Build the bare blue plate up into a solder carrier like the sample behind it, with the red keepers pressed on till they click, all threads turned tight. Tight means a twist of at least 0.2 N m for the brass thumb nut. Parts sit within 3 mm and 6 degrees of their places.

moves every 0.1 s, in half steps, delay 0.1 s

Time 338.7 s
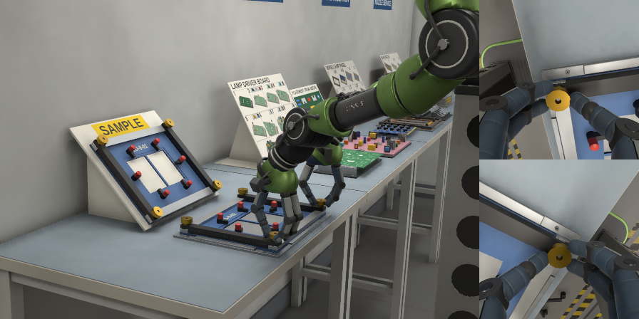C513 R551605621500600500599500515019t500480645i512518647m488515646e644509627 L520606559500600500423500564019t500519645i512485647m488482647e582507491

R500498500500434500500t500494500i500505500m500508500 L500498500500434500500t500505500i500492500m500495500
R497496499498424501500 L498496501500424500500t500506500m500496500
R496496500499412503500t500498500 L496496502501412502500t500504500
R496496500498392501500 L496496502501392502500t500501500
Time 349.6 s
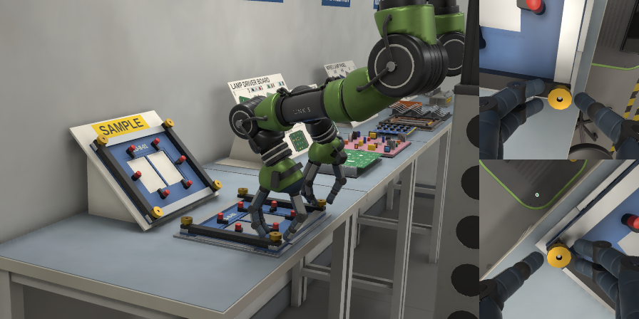C513 R551605622494600497415493448032t500475646i512524647m488523646e618518628 L520605559494600502595506470032t500525645i512476647m488476647e569517513

R500500500507352497500 L502498499501352493500
R500500500508352499500 L500500500503352492500
R502498499506352499500 L500500500504352494500
R502498499507352501500 L500498500505352496500
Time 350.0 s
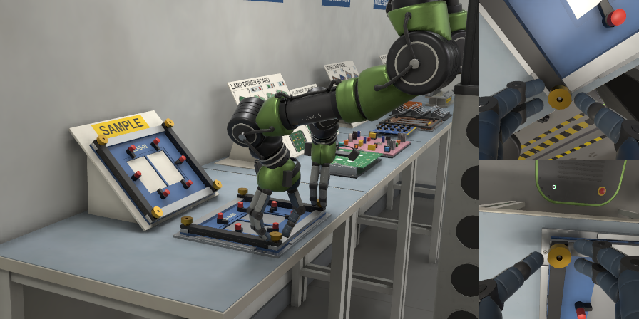C513 R550605622500600497481497402032t500475646i512524647m488523646e623516633 L520605559498600499586503550032t500525645i512476647m488476647e576515513

R502498499503352503500 L502498499504352498500
R502498499501352502500 L502498499503352501500
R502498499501364502500 L502500499501364502500
R502500499499384503500 L501500497501384502500
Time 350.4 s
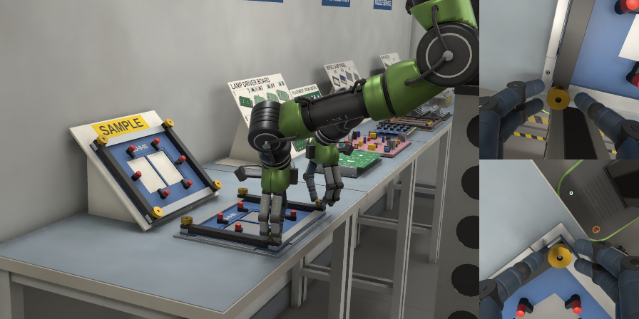C513 R551605622501600500560499420032t500475646i512524647m488523646e632513638 L520605559501600499520501598032t500525645i512476647m488476647e586511511

R499500498499402503500 L501500497501402502500
R499500498497414503500 L499500498502414504500
R498500501499426503500 L498500501502426504500
R496500502500438504500 L499502503502438504500
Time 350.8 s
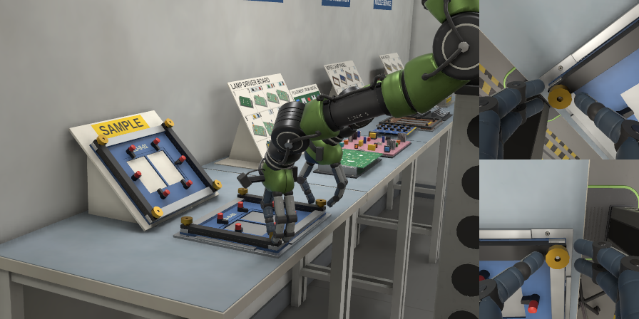C513 R551605622502600500595498470032t500475646i512524647m488523646e641510636 L520605559501600499460501592032t500525645i512476647m488476647e589508502

R496500502500456504500 L498500505502456504500
hold
L499500503
hold
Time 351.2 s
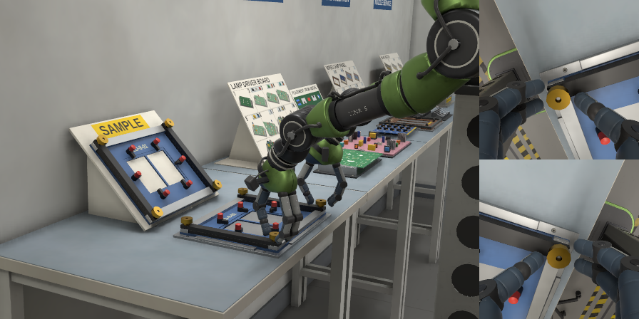C513 R551605622500600500600500498032t500475646i512524647m488523646e643509630 L520605559500600500436500577032t500525645i512476647m488476647e586507494

hold
hold
R500500500500502500500t500505500i500495500m500496500 L500500500499502498500t500495500i500505500m500506500
hold
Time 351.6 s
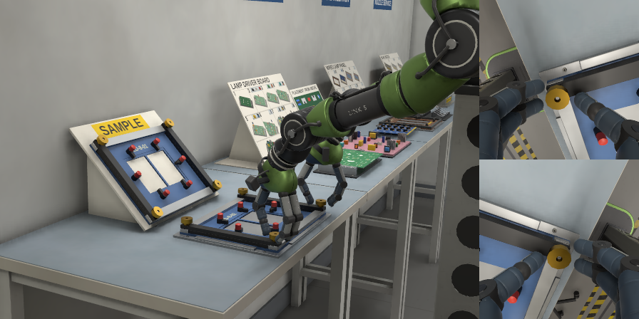C513 R551605622500600500600500499032t500475646i512524647m488523646e644509630 L520605559500600500435500576032t500525645i512476647m488476647e585507494

R500500500500506500500t500505500i500495500 L500500500500506500500t500495500i500505500m500506500
R498500501500512500500t500505500i500495500m500496500 L499500498500512500500t500495500i500505500m500506500
R500500500499522498500t500505500i500495500m500496500 L501500497500522500500t500495500i500505500m500506500
R500500500499536498500t500500499i500495500m500496501 L501500497500536500500t500495500i500505500m500501500
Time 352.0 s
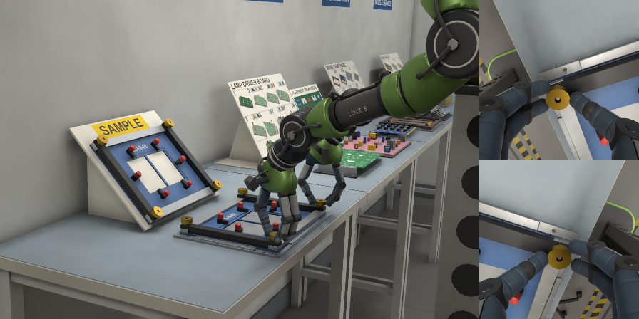C513 R550605622500600500600500495020t500480646i512518647m488519646e643509630 L520605559500600500438500579019t500519646i512482647m488483647e586507495

R503500501499554498500t500499500i500499500m500496501 L502500499500554500500t500500499i500505500m500500499
R503500501500570500500m500495500 L500500500500570500500t500500499i500505500
R499500503503580501500i500501500m500494500 L501500502502582499500i500503499
R498500501503598501500t500502499i500499499m500499499 L502498504502598499500t500491497i500503498m500506498
